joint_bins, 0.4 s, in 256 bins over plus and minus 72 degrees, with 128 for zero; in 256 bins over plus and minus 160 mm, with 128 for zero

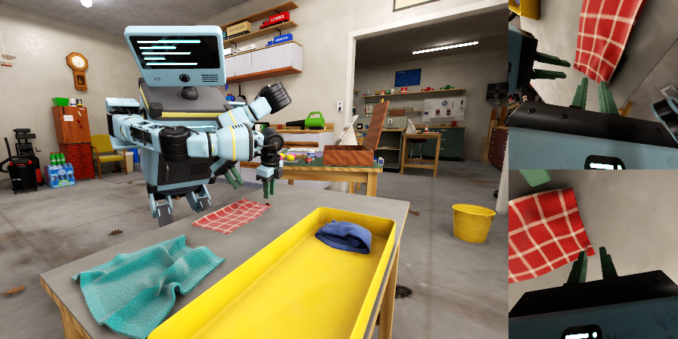R joints 111 -15 -83 58 88 -90 -131, 461 172 51, -24 12 -96, -36 91 20, 24. L joints 141 4 -118 138 70 -96 73, 364 95 79, 54 29 -79, -69 -38 -61, 20. Torso joints 294. Base. Camera 1165 -348 302, -83 54 -18, 55 84 -2

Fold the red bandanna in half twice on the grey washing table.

129 128 129 129 129 127 129 55 128 128 128 128 128 128 128 47 128 128 128 128
